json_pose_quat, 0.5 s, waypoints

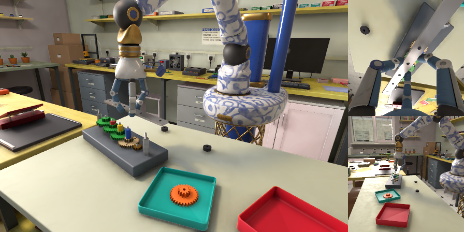R 544 -135 132, 2 -1 -100, 99 -17 2, 39, tips 0 -14 145, 27 21 147, -27 21 147. Camera 945 296 327, -77 -53 -36, -57 82 1
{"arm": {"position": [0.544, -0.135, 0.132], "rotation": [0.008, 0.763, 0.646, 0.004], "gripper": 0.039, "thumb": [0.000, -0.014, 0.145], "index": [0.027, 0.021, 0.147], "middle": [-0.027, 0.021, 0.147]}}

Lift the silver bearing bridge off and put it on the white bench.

{"arm": {"position": [0.444, -0.059, 0.121], "rotation": [0.025, 0.763, 0.646, 0.016], "gripper": 0.024, "thumb": [0.000, -0.002, 0.139], "index": [0.027, 0.014, 0.146], "middle": [-0.027, 0.015, 0.146]}}
